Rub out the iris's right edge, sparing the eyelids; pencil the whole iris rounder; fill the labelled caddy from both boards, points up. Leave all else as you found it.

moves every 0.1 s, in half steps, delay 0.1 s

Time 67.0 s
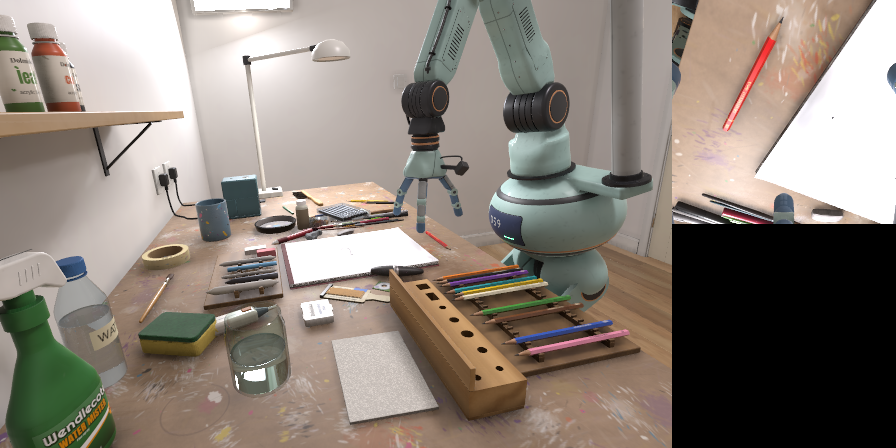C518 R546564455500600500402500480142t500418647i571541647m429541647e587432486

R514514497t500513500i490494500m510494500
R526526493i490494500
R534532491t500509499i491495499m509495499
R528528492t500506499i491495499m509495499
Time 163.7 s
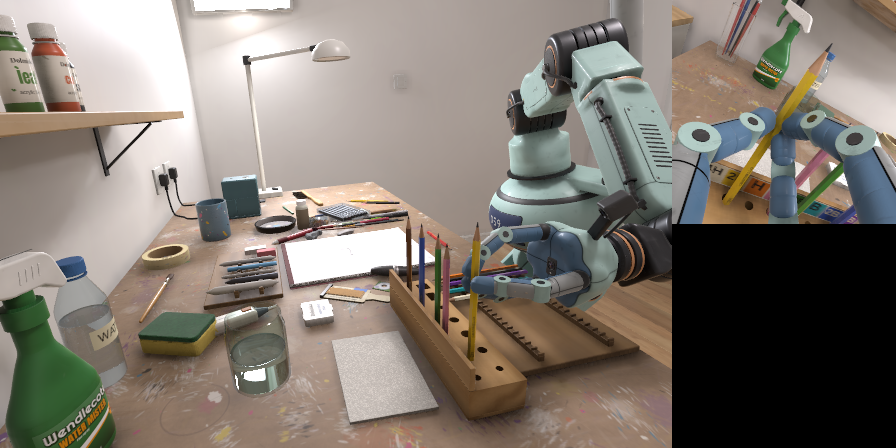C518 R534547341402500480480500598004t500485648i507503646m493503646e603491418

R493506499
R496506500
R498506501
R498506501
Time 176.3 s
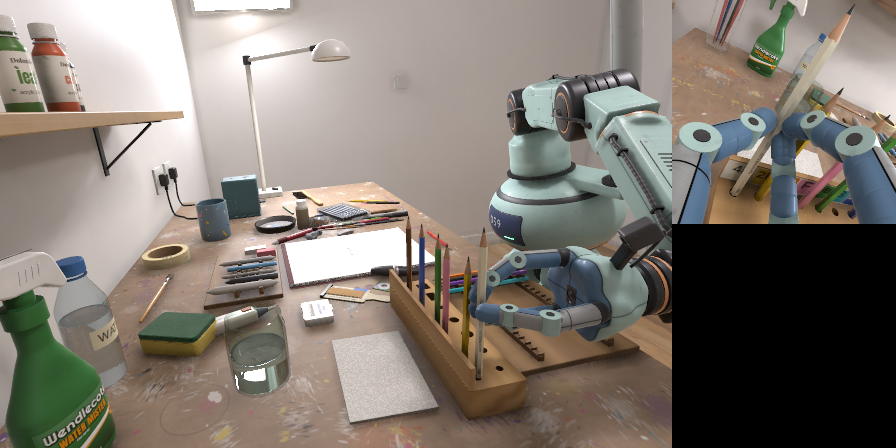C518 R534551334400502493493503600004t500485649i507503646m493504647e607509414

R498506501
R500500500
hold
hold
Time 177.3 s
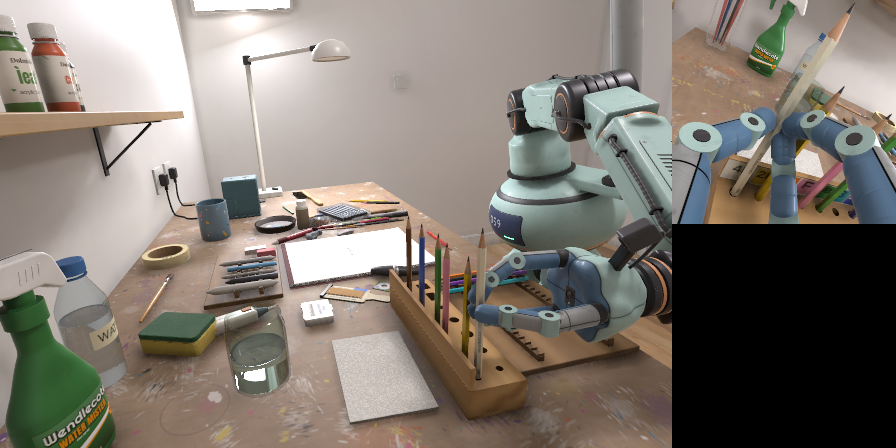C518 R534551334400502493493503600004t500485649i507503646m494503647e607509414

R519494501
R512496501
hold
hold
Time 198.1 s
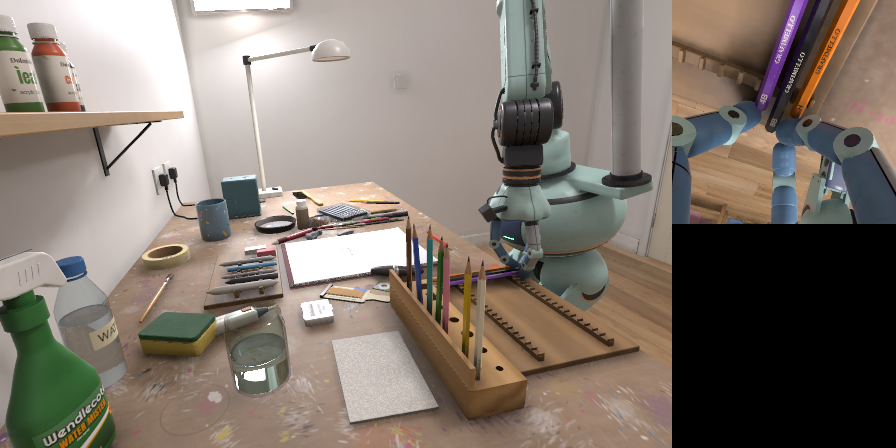C518 R577576407500600495495505600016t500473647i502501643m484510647e591442457

hold
Rt500506501
hold
Rt500507500i501499499
R500500500500502500500t500505499
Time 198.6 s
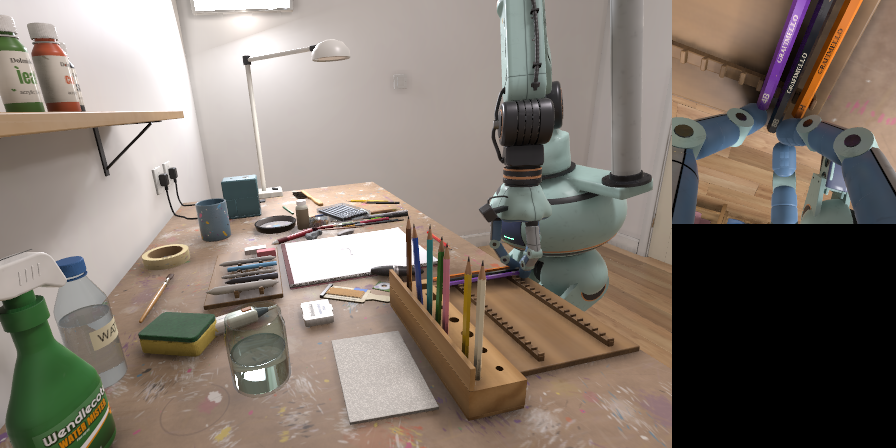C518 R577576407500600495495505600012t500479647i502502643m484510647e591442457

Ri501498499
Rt500505499
Rt500506498i500498500
Rt500507498i499498501
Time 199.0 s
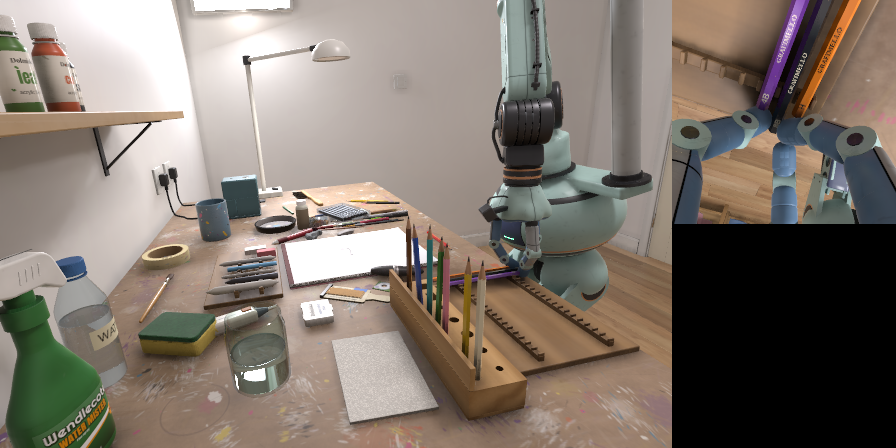C518 R577576407500600495496505600011t500482647i503502642m484510647e591442457

Rt500507497i497497500
Ri497496499
Rt500504497i496494497
hold
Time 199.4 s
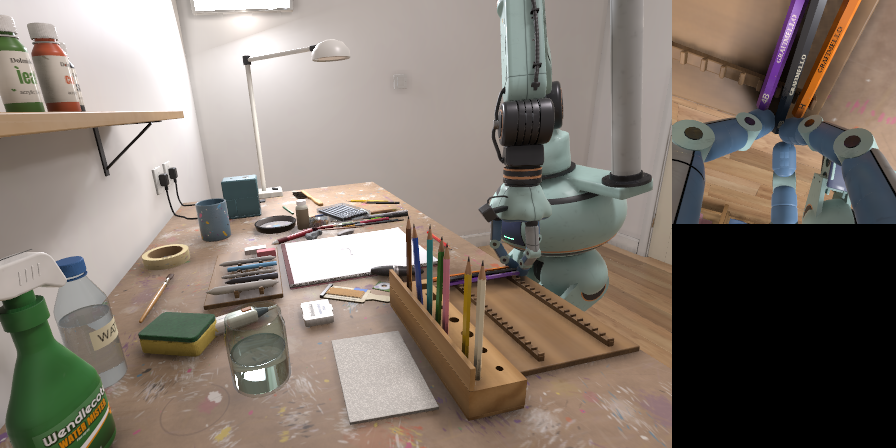C518 R577576407500600495496505600010t500484646i503503644m484510647e591442457

hold
R505500502
R511500503
R518500504
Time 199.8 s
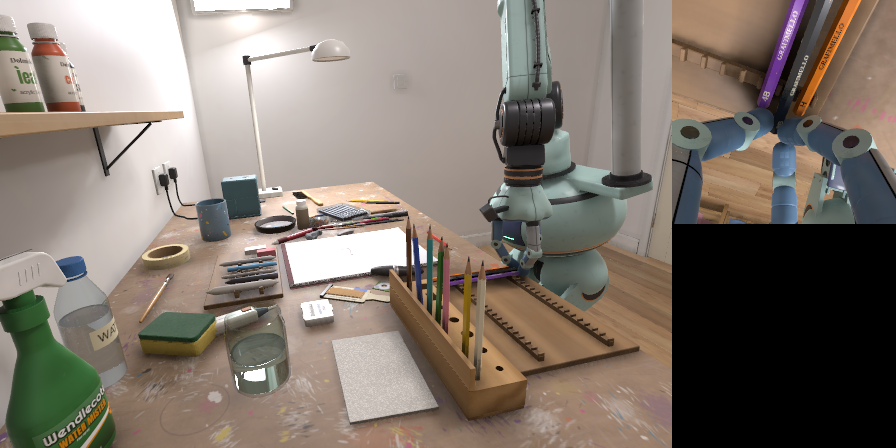C518 R578576407500600495496505600010t500483646i502502644m484510647e591442457

R521500505
R520500503
R514498501
R508500502
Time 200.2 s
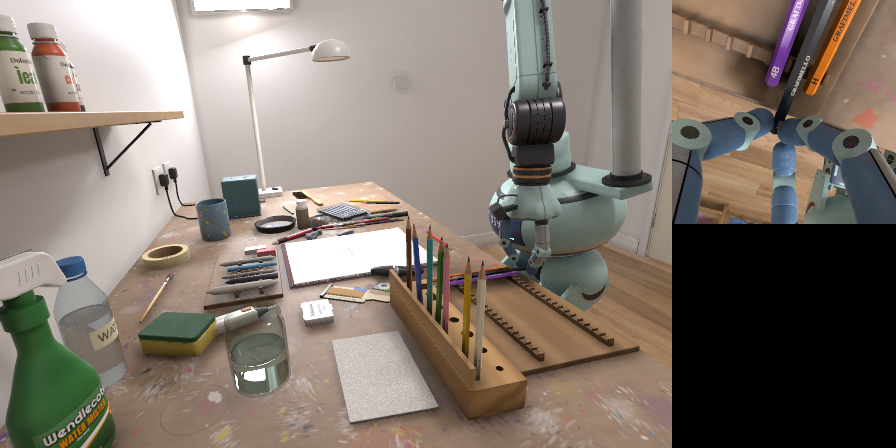C518 R582576408500600495496505600010t500483646i502502644m484510647e593441457

hold
R500500500
hold
Rt500497500i506504503m504498501
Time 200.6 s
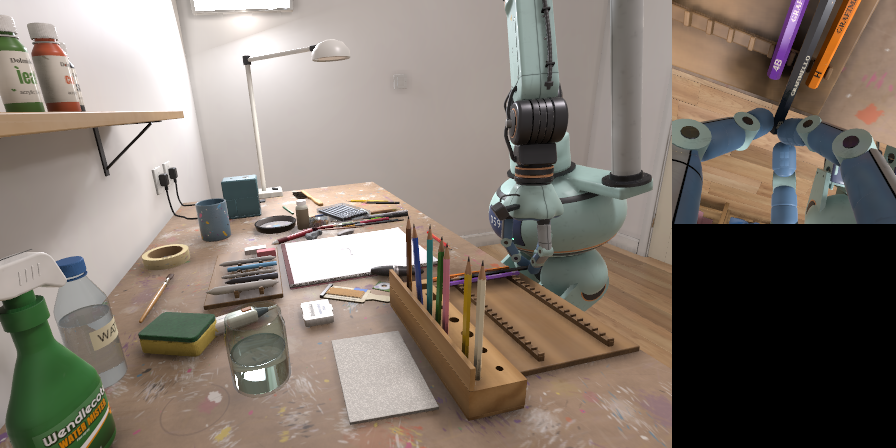C518 R582576408500600495496505600010t500483646i502502644m484510647e593441457

Rt500496500i507504503
Rt500495500i507504503m504497500
Rt500498500i506503502m504497499
Ri503501501
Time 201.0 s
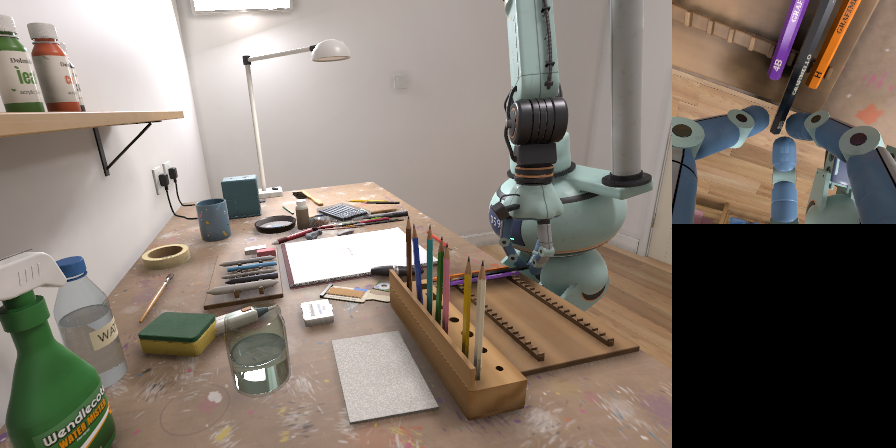C518 R582576408500600495496505600015t500479646i508506647m487507648e593441457

Rt500501501i501500500
hold
hold
Ri500499499
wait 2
R500500500503494501500
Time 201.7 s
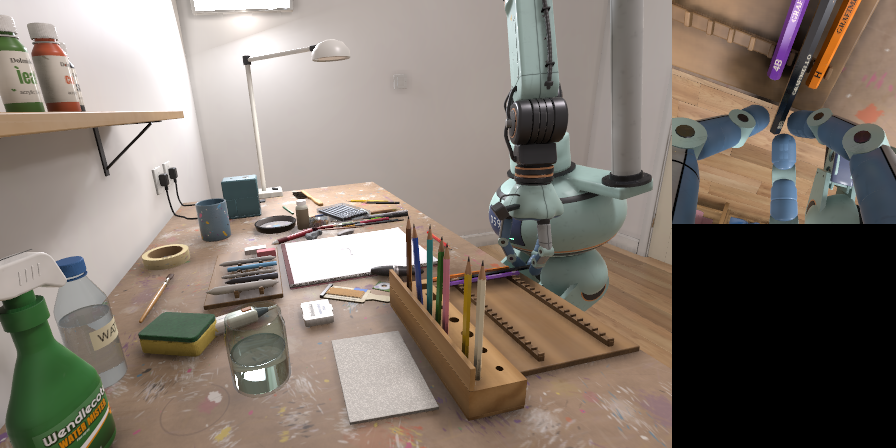C518 R582576408500600495496505600013t500480647i510506646m490506647e593441457

R499498498509486500500
R498498496514480501500
R498498496517478502500
R495500496514484501500
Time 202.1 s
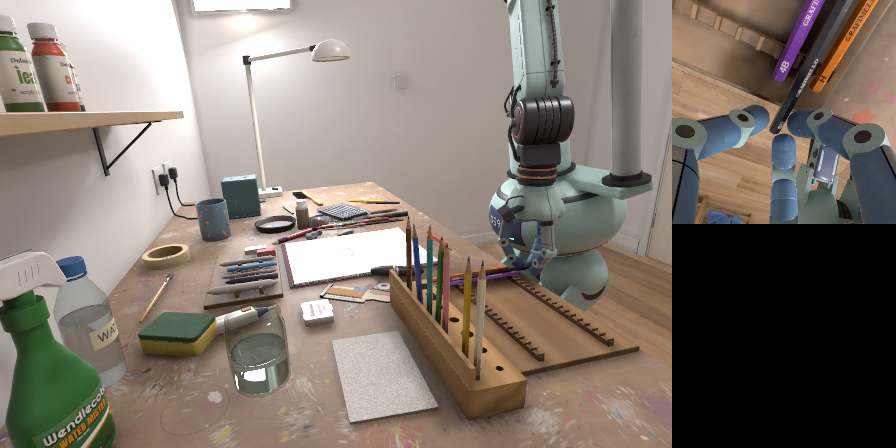C518 R582576408500600503485497599013t500480647i510506646m490506647e594442456

R489500497507492501500
R487500498
R489500497500498500500
R494500497
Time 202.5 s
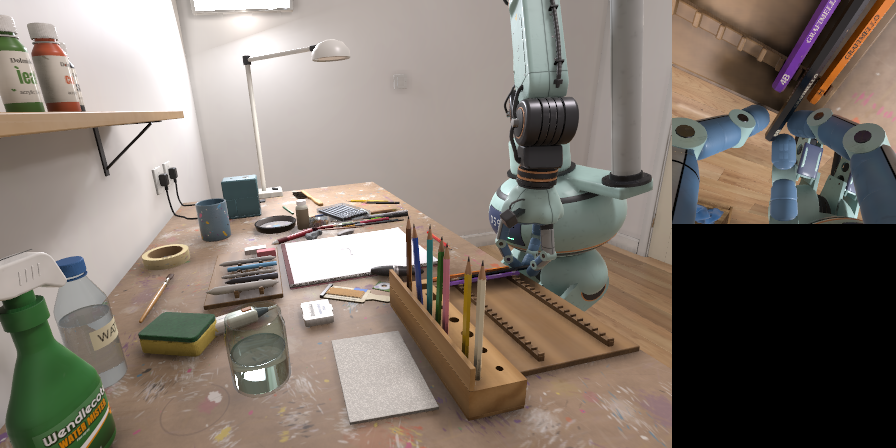C518 R580575407499600508479492597013t500480647i510506646m490506647e593444453

R499500498
hold
hold
Rt500505501i495497499m505497498
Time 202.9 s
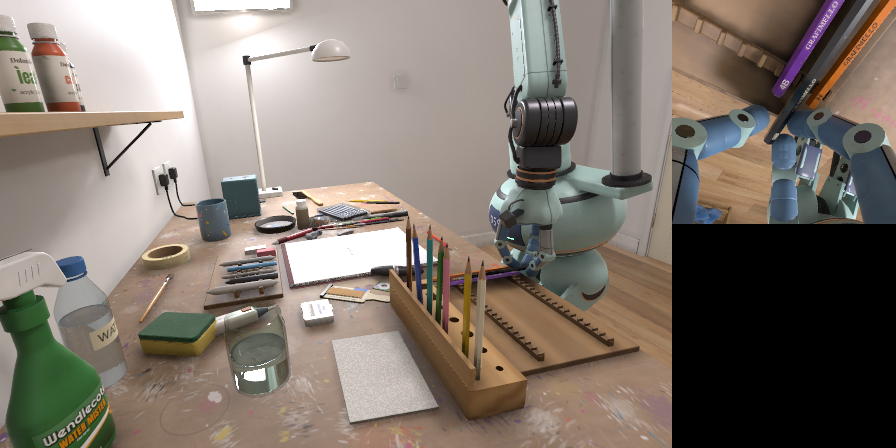C518 R579575407499600508479492597013t500480647i510506646m490506647e593444453

Rt500507500
Rt500508499m504498499
Rt500510497i497498499m503498499
Rt500510497i496497498m505497498
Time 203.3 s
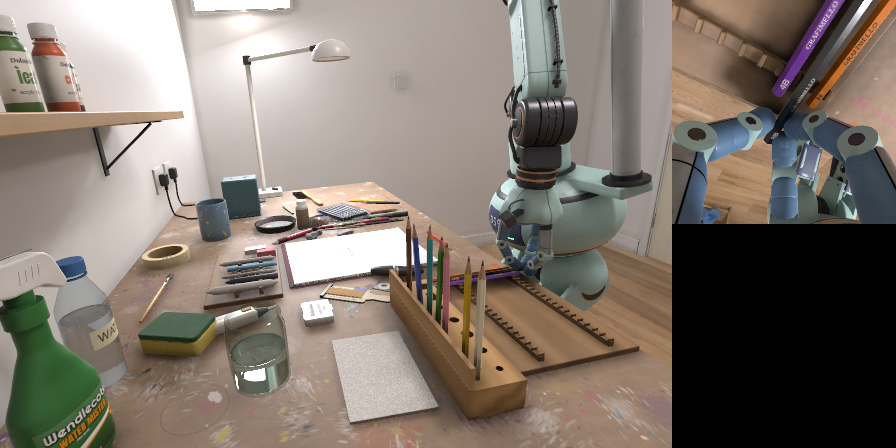C518 R580575407499600508479492597005t500485648i507505646m493505646e593444453

Rt500510497i494495497m505496498
Rt500511496i493494496m505495497
Ri493493495m506493496
Ri494492495m506492495
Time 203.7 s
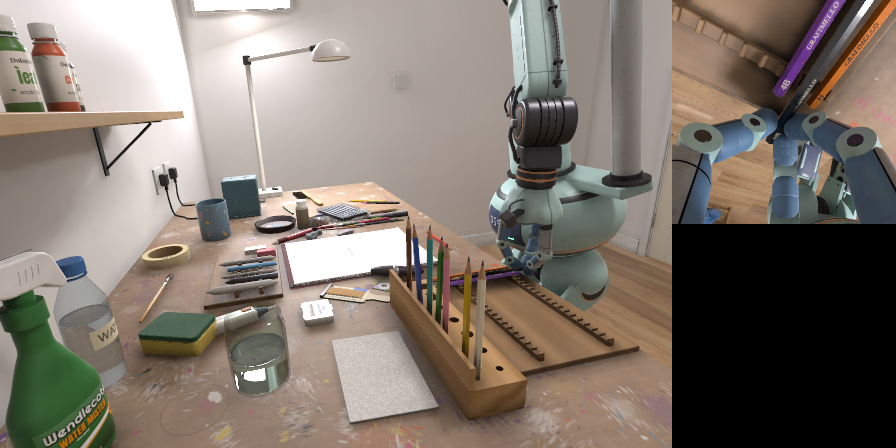C518 R580575407499600508479492597004t500486648i506505647m493505647e593444453

hold
hold
R500490500
R500480500
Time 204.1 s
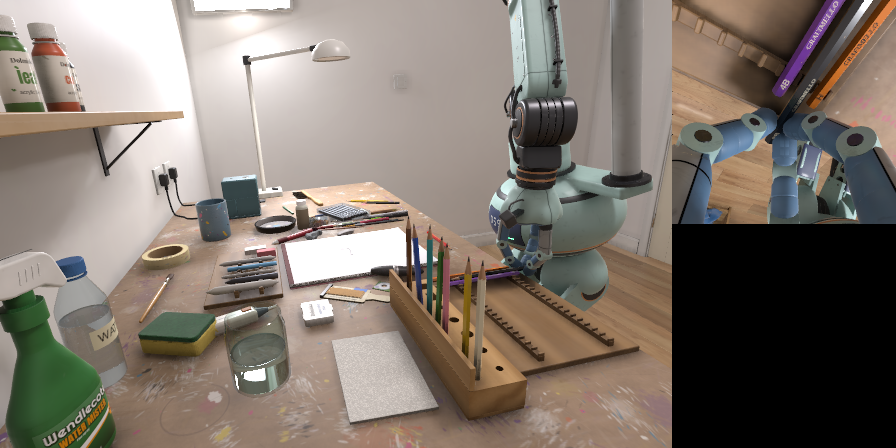C518 R580575407499600508479492597003t500486648i506504646m493504646e593444453

R500476500
R500478500
R500486500
hold
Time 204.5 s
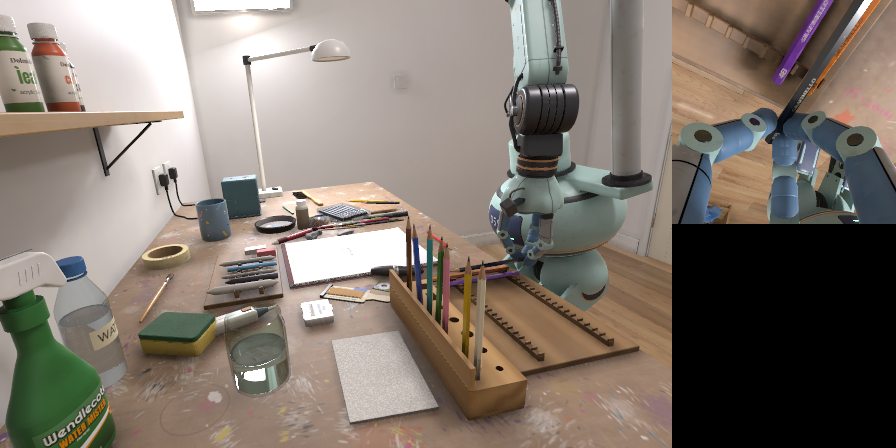C518 R580570407499600508479492597003t500486648i506504646m493504646e594442456

hold
R500500491
R499502480500502500500
R497502465
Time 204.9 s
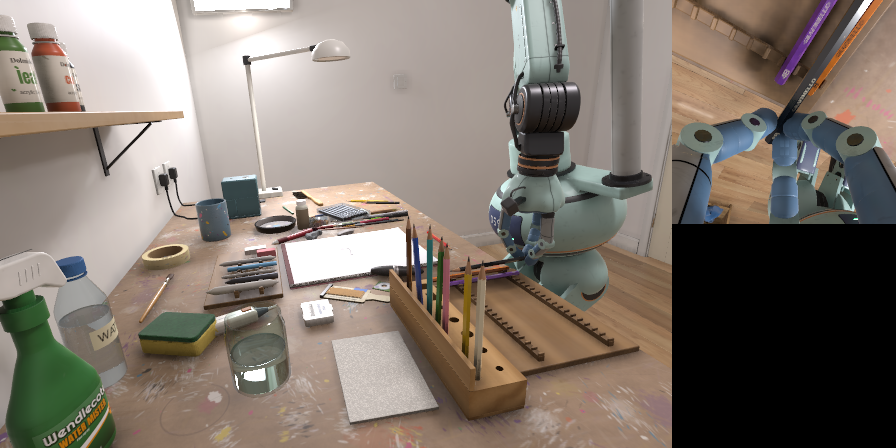C518 R580570406499600508479492597003t500486648i506504646m493504646e594442456

R495502453500502500500
R495506453500504500500
R495510457
R499514473
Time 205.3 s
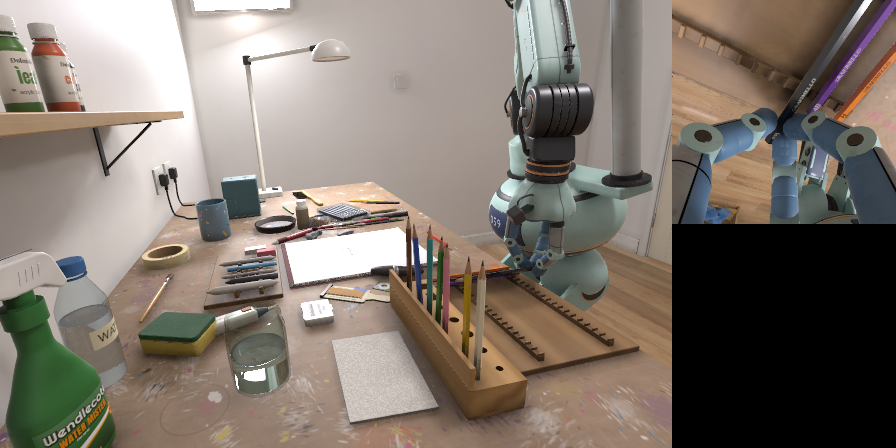C518 R579571396499600508481492598003t500486648i506504646m493504646e594446450

R499514489
R499510498
hold
hold
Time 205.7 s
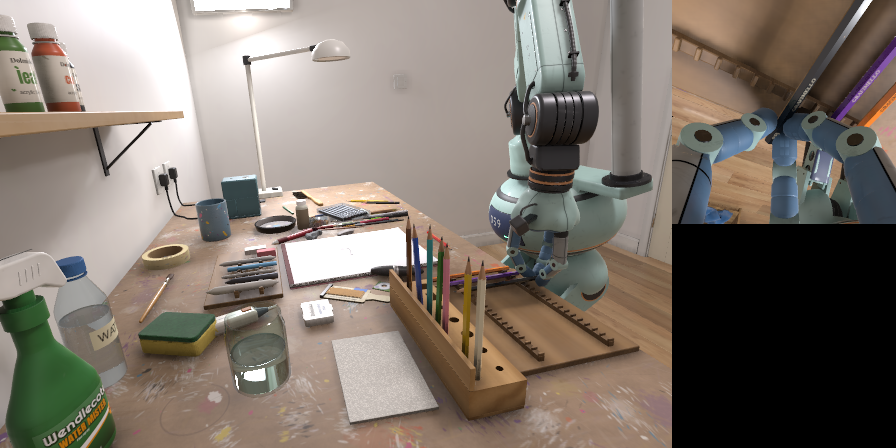C518 R578574394499600508481492598003t500486648i506504646m493504646e593449447

hold
R499502503
R499506503
R501508502
R500506500
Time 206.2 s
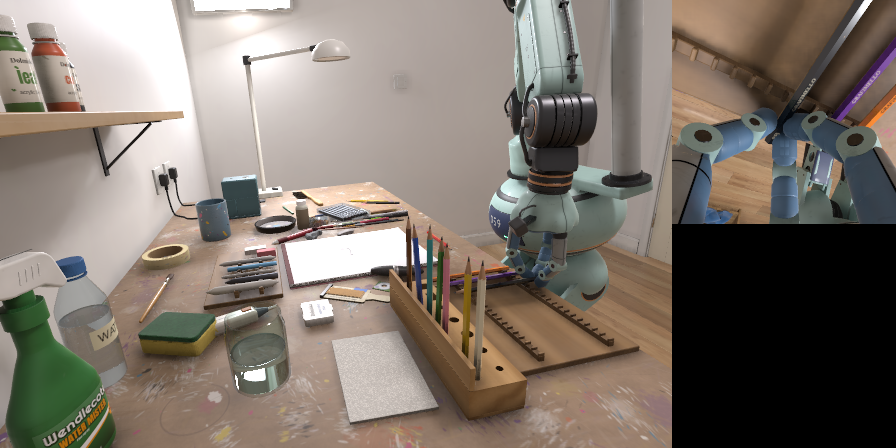C518 R578575394499600508481492598003t500486648i506504646m493504646e593449447

R500504500
hold
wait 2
Rt500495499i504502500m496502500
hold
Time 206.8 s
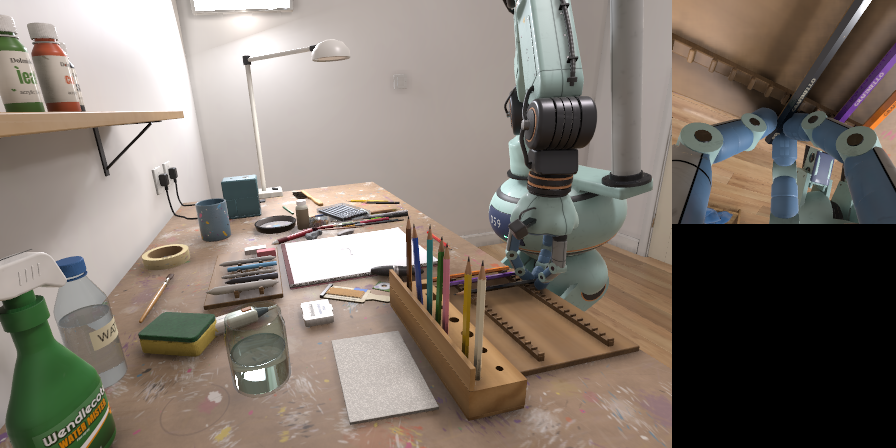C518 R578575394499600508481492598003t500486648i506504646m493504646e593449447

Rt500495499i504502500m496502500
Rt500495499i503502500m497502500
Ri501500500m499500500
Rt500499500
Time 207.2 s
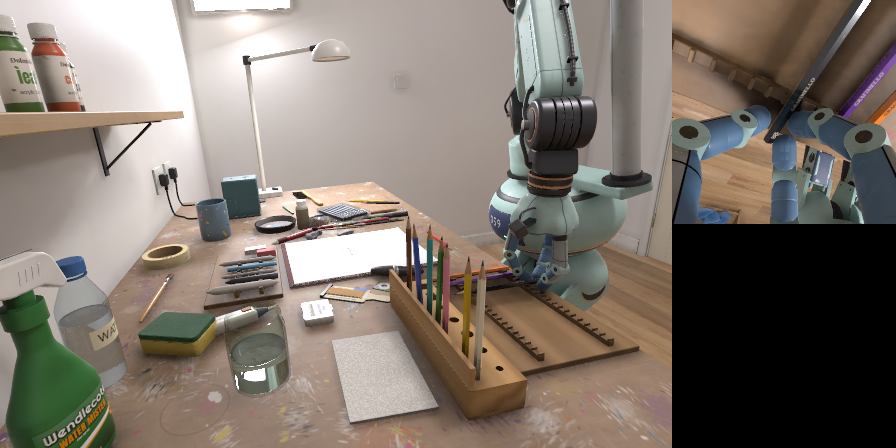C518 R578575394499600508481492598014t500480647i510506646m490506646e593449447

Rm501499501
Rt500502500
Rt500501500i499500500
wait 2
R500486500t500501500i500500501
R495472498
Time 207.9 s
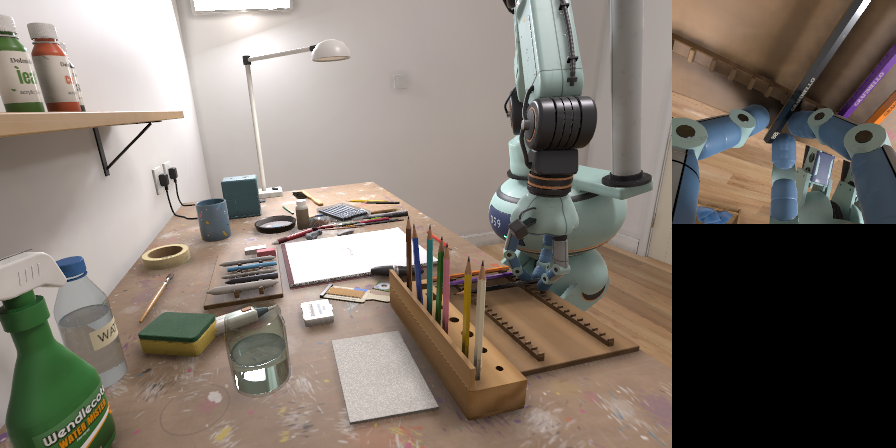C518 R578575394499600508481492598013t500479647i510506646m490506647e593449447

R471468493501498502500
R444472489
R423480482503500501500
R417488481
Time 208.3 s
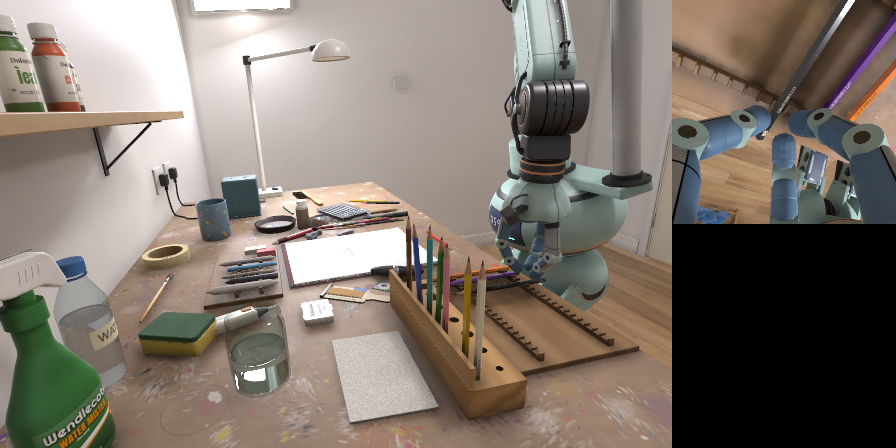C518 R572569393498600508480492598013t500480647i510506647m490506647e592448449

R432494484503500501500
R460496492
R480498497
R495500498
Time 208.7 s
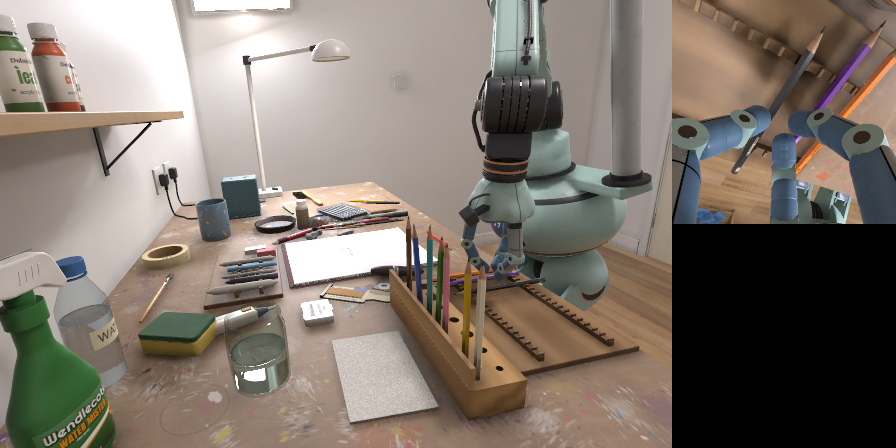C518 R558567390499599510481490598012t500480647i510506647m490506647e586453447

hold
hold
R500510500
R498520501
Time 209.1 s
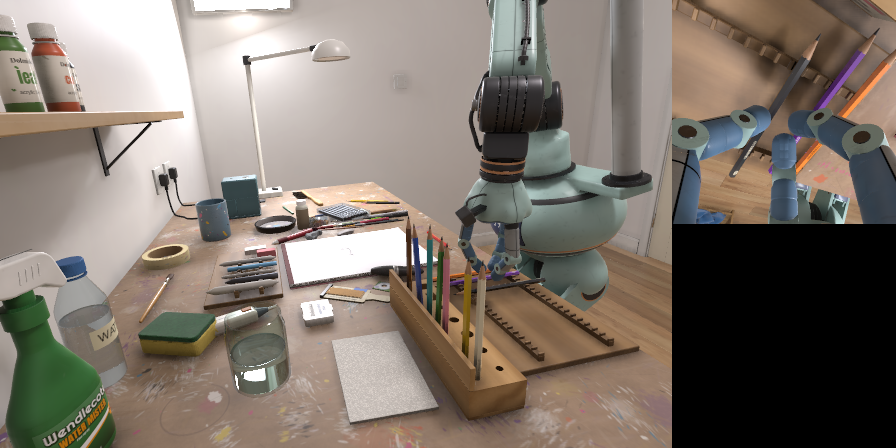C518 R557567390498599510481490598012t500480647i510506647m490506647e586453447

R499528503
R499532503
R498528501
R500518500
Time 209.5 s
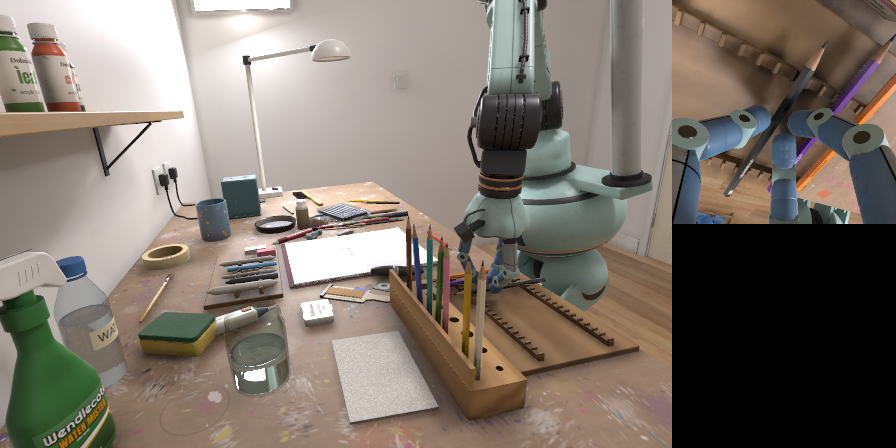C518 R557574390498599510481489598012t500480647i510506647m490506647e585456445

R500508500
hold
hold
Rt500507499i495497498m505497498
hold
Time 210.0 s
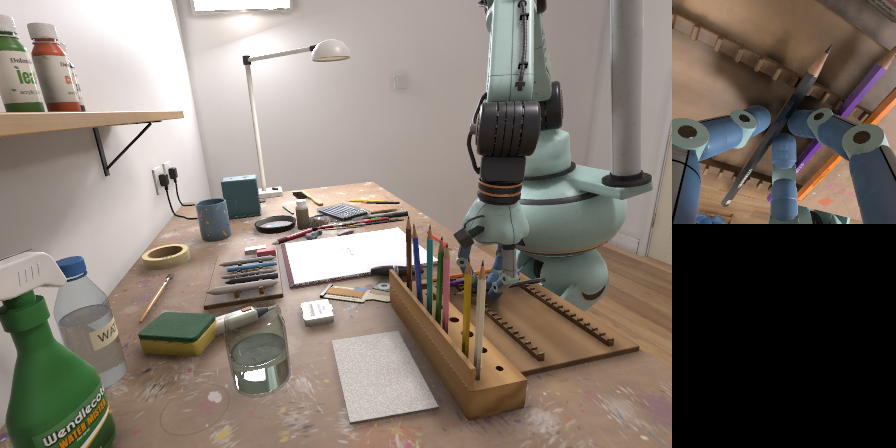C518 R557575390498599510481490598012t500481647i510506647m490506647e585457445

Rt500508499m504498499
Rt500507499i497497499m504497498
Rt500507499i495496498m506495497
Rt500508499i495495498
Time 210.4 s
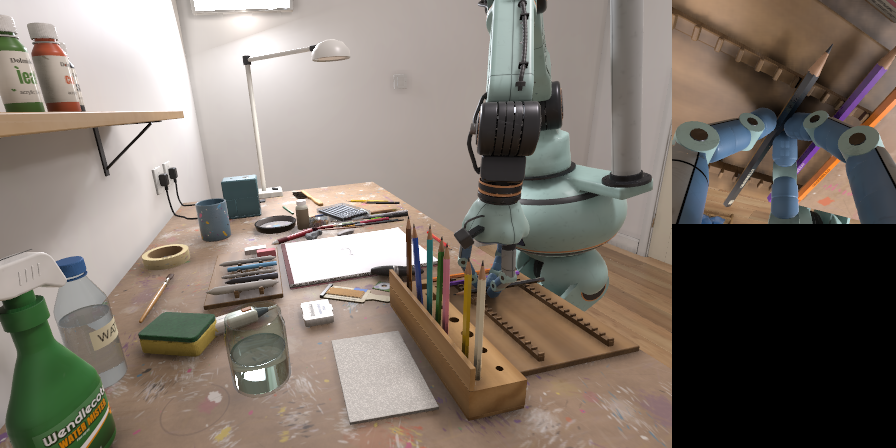C518 R557575390498599510481490598005t500485648i507505646m493505646e585457445

Rt500509498i494494497m506494496
Ri494493495m506493495
Rm507492495
hold
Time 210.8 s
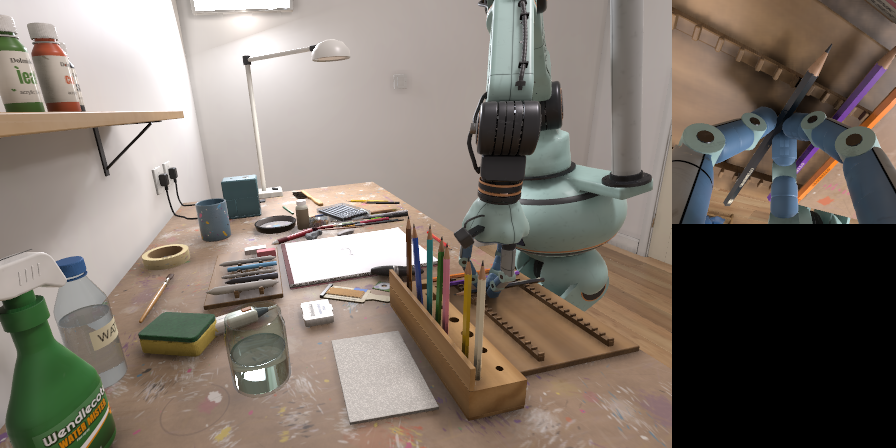C518 R557575390498599510481490598003t500485650i506504646m494504646e585457445

hold
R500492500
R500478500497500499500
R496460500488498499500
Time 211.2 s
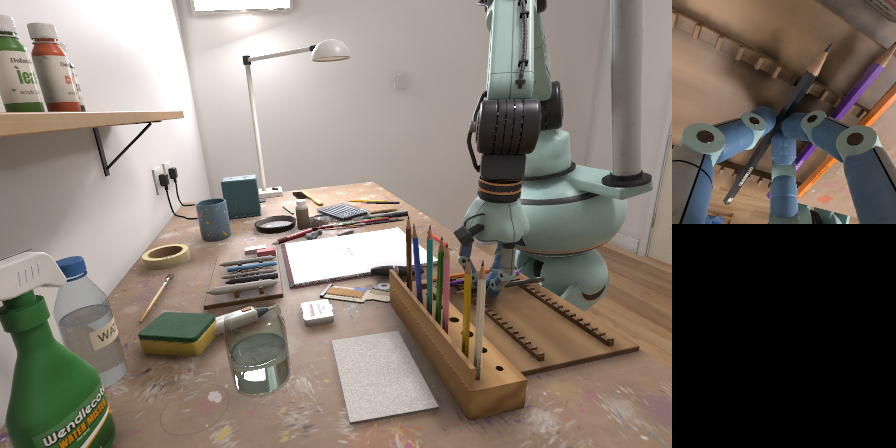C518 R557574390498599510481490598003t500485650i507503646m494503646e585457445

R489448501476498502500
R484452504460496506500
R479466507447494510500
R474470507444496518500
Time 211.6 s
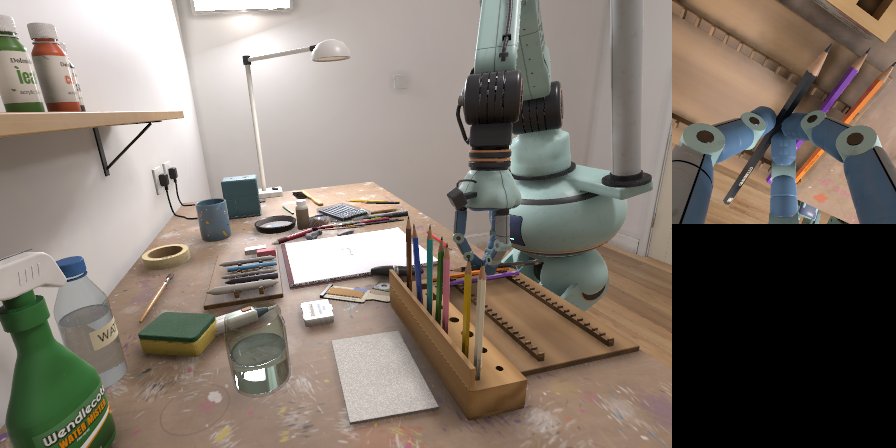C518 R554564390495599486478512597003t500485650i507503646m494503646e586447455

R472470506446498526500
R470470507449500541500
R466470509453502552500
R468468508462502561500
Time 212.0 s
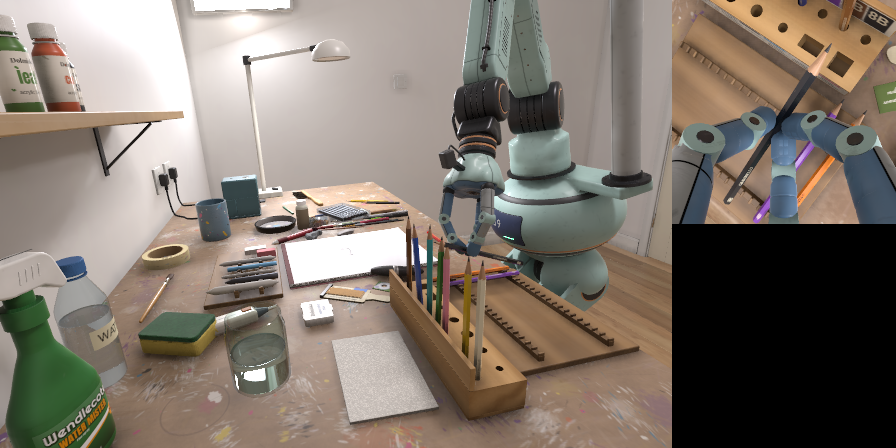C518 R547557390473582449468543585003t500485650i507503646m494503646e588437467

R465470507475506568500
R465472507483510575500
R467474506491512577500
R470474503499516580500
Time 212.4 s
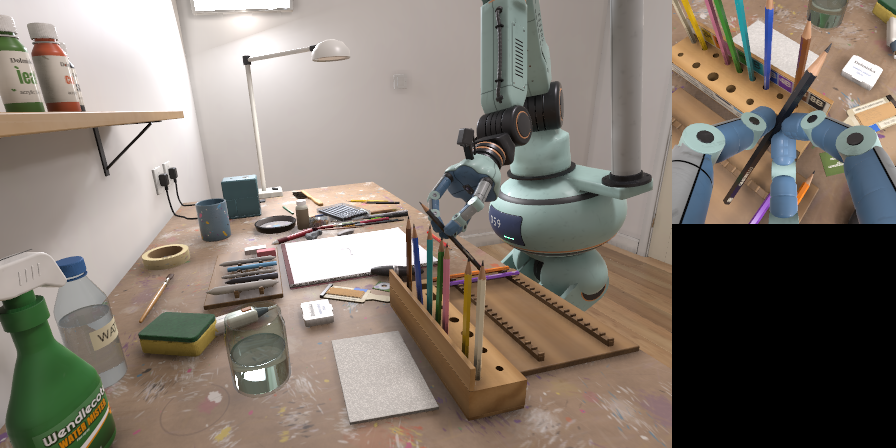C518 R539549392437548439451536579003t500485650i507503646m494503646e589439464

R470478500504518580500
R470488495504520568500
R468500490504520554500
R469510485503512535500
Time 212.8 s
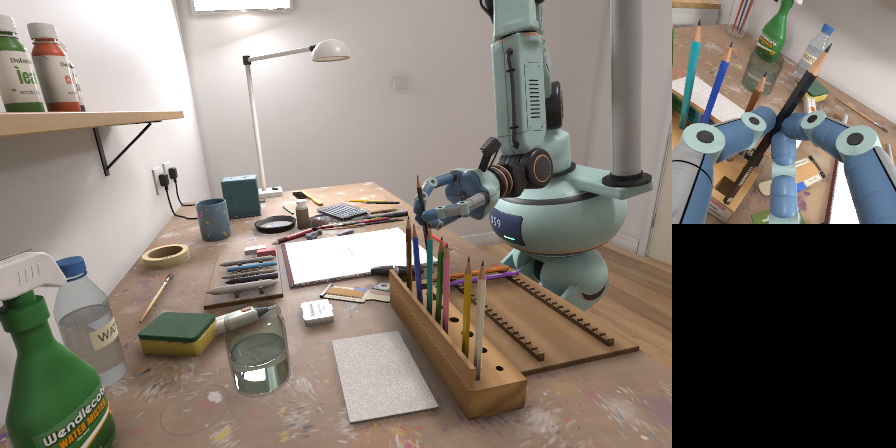C518 R531544392414509450451506587003t500485650i507503646m494503646e586453448

R475516484
R486510491
hold
hold
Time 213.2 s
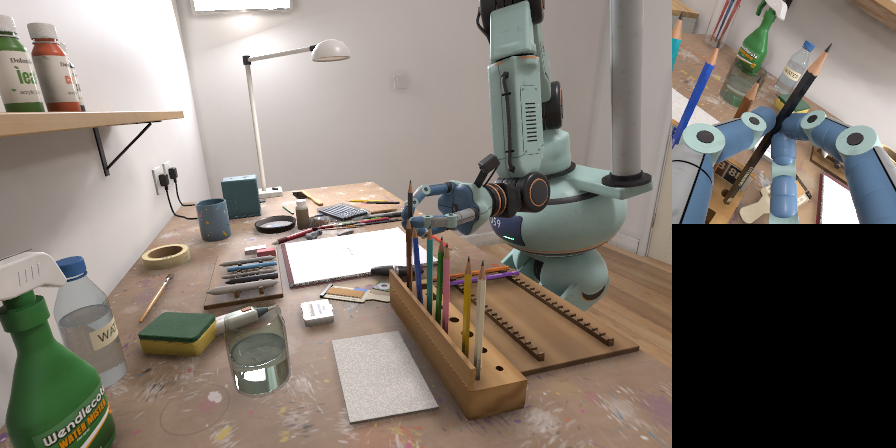C518 R526545390412500453453501588003t500485650i507503646m494503646e582462442

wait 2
R499502498
R495504496
R490504494
R490502494501500497500
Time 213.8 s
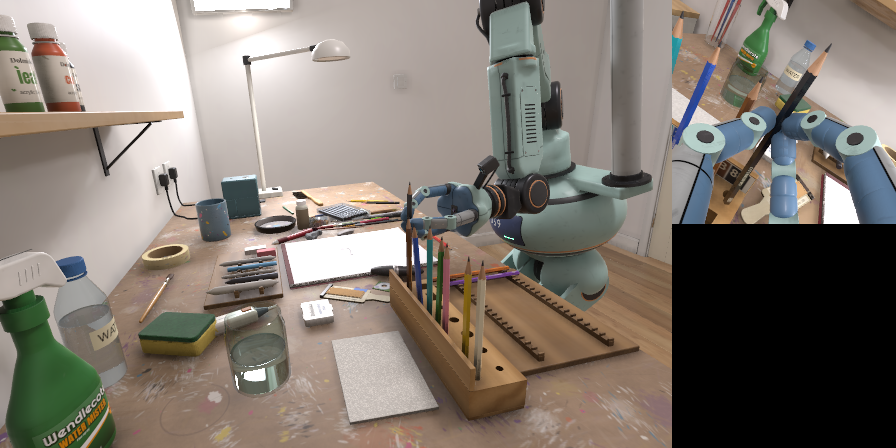C518 R526546389412500453453501588003t500485650i507503646m494503646e582462442

R491502496500500496500
R491504496
R491504496
R494506497
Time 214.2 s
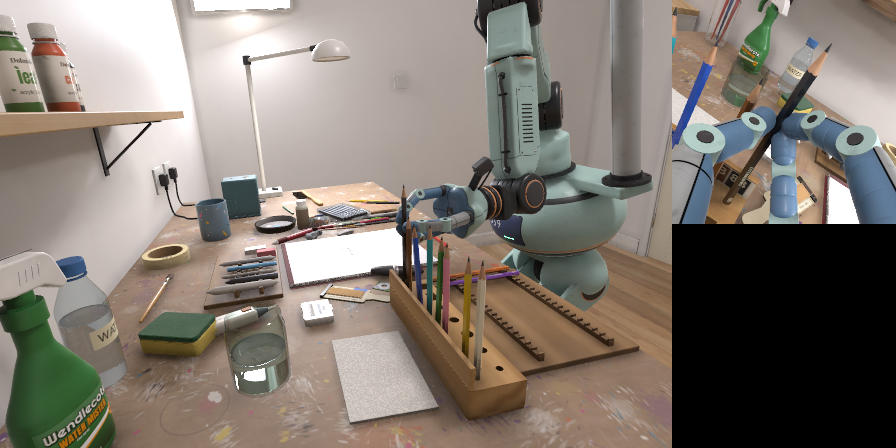C518 R523547388412502453453502588003t500485650i507503646m494503646e581463442

R497506499
R497506499
R497504499
R500506500
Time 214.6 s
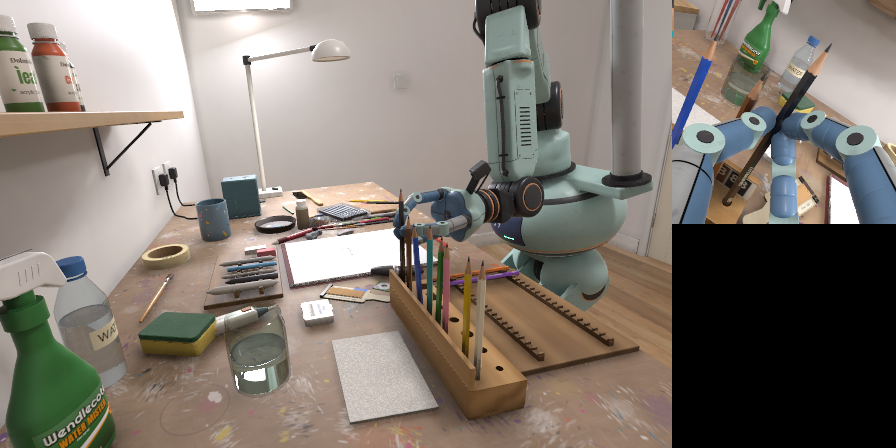C518 R522548388412502453453502588003t500485650i507503646m494503646e581464442

R502508499
R502508499
R500510500
R500510500
